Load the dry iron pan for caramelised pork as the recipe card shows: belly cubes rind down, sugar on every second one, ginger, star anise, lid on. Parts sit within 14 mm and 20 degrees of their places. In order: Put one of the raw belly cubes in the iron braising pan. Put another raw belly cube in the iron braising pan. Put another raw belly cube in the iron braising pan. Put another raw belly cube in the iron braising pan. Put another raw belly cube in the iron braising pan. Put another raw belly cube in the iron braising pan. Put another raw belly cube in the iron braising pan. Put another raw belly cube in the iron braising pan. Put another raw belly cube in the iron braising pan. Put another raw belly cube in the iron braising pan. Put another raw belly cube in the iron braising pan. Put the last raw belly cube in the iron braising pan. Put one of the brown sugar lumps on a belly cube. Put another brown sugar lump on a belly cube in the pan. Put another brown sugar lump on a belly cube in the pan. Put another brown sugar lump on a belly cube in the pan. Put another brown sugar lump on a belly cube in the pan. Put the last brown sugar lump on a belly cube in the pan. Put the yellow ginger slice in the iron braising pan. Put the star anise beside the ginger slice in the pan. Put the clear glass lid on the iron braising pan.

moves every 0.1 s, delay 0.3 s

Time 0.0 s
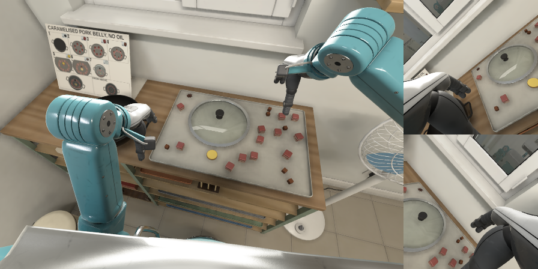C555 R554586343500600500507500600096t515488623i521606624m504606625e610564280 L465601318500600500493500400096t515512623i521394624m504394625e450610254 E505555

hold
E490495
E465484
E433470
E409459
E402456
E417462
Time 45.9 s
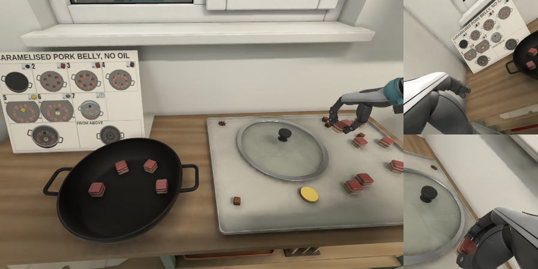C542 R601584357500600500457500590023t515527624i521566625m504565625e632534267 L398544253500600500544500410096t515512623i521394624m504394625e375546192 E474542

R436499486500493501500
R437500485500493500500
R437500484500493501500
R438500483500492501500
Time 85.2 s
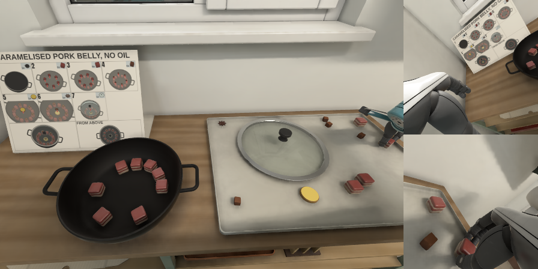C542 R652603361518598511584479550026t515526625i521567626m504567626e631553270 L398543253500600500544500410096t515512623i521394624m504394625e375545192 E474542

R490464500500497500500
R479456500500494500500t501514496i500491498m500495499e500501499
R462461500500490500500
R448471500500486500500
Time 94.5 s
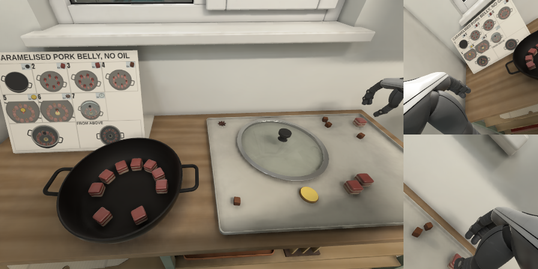C542 R644585380498598520494480598038t515520625i521573626m504574625e628548279 L398544253500600500544500410096t515512623i521394624m504394625e375546192 E474542

hold
hold
R498506504
R498513508
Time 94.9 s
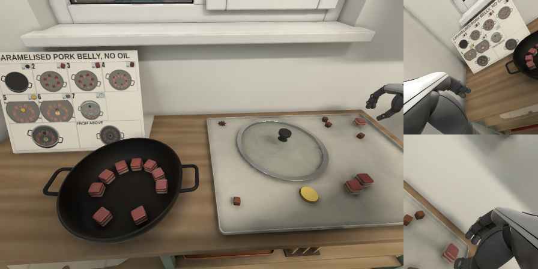C542 R649589382499598521496479598038t515520625i521573626m504574625e627547282 L398544253500600500544500410096t515512623i521394624m504394625e375546192 E474542

R497519512
R497524513
R498524510
R500521505t500504500i500495500m500497500
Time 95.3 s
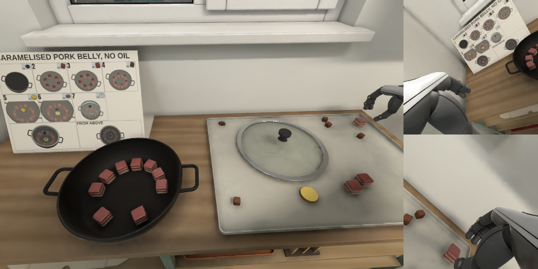C542 R649592384499598521496479598038t515520625i521573626m504574625e626546284 L398544253500600500544500410096t515512623i521394624m504394625e375546192 E474542

R500515502t500506500i500493500m500495500
R500511501t500506500i500493500m500495500
Rt500505500i500493500m500495500
R500502500t499500500i500498500m500495500
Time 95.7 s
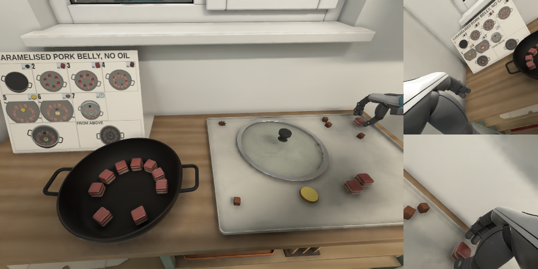C542 R648601388499598521497479598037t515521625i521572626m504573625e623543291 L398544253500600500544500410096t515512623i521394624m504394625e375546192 E474542

Ri500499499m500495500
R500499500t500504499i500494498m500499499
R499491500t500509498i500491498m500499499
R498480499500499501500t501515497i500489498m500498499
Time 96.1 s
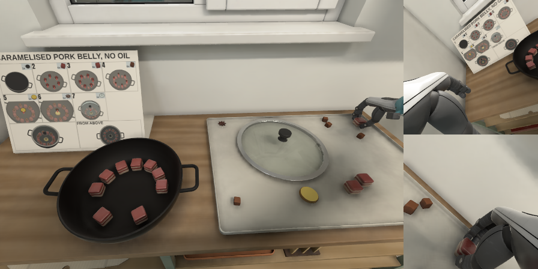C542 R648604388499598521497479598027t515525625i521567626m504567626e622543293 L398544253500600500544500410096t515512623i521394624m504394625e375546192 E474542

R491466497500497501500t502516496m500496499
R484457494500495500500i499490497e512505478
R472459488500492499500e513504475 Le500498499
R458468482500488499500
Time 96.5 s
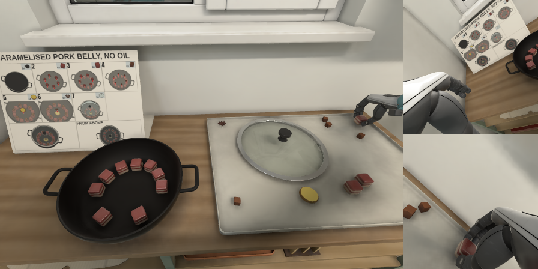C542 R647600388499598521496479598025t515525625i521564626m504566625e623543291 L398544253500600500544500410096t515512623i521394624m504394625e375546192 E474542

R449479479500485500500
R444488479500484500500
R442496478499483500500
R441499477499482501500
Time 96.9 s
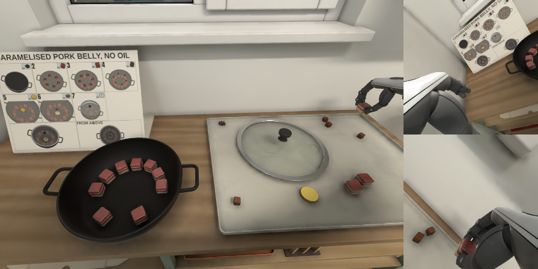C542 R636584383497598521485479597023t515526624i521564626m504566625e628545280 L398543253500600500544500410096t515512623i521394624m504394625e375545191 E474542

R440500477500482501500e501508490
R440501478500482501500 Le500502503
R440502478499482501500
R440502478499482501500
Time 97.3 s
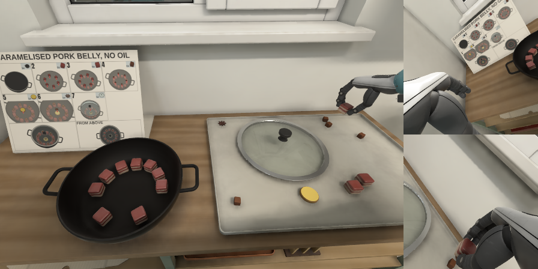C542 R612580373493598519462479590023t515527624i521564626m504566625e631547272 L398543253500600500544500410096t515512623i521394624m504394625e375545191 E474542

R440501477499483501500
R440501477499483501500
R441501478499482501500
R441500478500482501500e494496517
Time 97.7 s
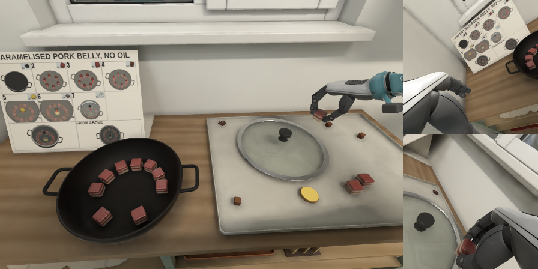C542 R587580364488598517441479578023t515527624i521564626m504566625e631548271 L398543253500600500544500410096t515512623i521394624m504394625e375546192 E474542

R442501478500483501500e493495521
R442500478499483501500e491492525
R442500478499483500500
R442500478500483500500
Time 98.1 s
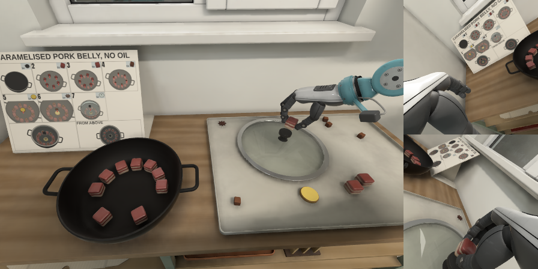C542 R562580354484598513423479561023t515527624i521564626m504566625e630546276 L398543253500600500544500410096t515512623i521394624m504394625e375546192 E474542

R442500478500483501500
R442500478500483501500
R442500478500484501500e471483539
R442500478500484500500
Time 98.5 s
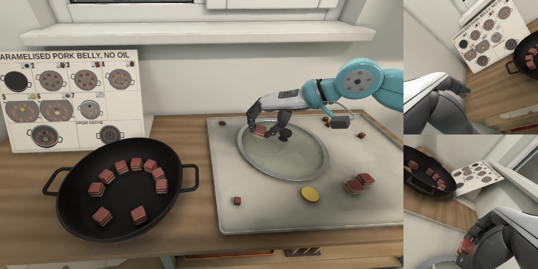C542 R537580344482598509411480540023t515527624i521564626m504566625e625542288 L399543253500600500544500410096t515512623i521394624m504394625e375545192 E474542

R442499478500483500500
R442500478500483501500
R442500479500483501500e450489534
R442499479500483501500e448490530
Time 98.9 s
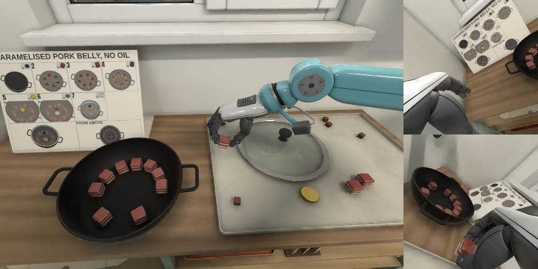C542 R512580334480598504404480518023t515527624i521564626m504566625e612535304 L398543253500600500544500410096t515512623i521394624m504394625e375546192 E474542

R442500478500484501500e444494526
R442500478500484500500e441500522
R442500479500484500500e440503517
R442501479500483501500e438508512
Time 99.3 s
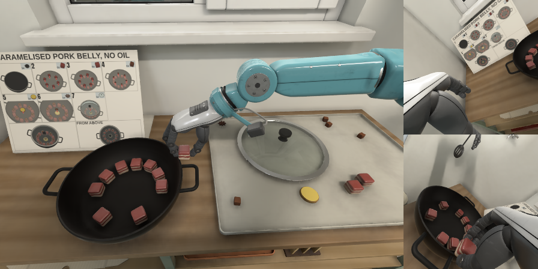C542 R487580324480598498402480493023t515527624i521564626m504566625e591530319 L398543253500600500544500410096t515512623i521394624m504394625e375546192 E474542

R443502479500484501500e437512507
R445504479500484501500e438515501
R451507481500486501500e445515496
R460509485500489501500
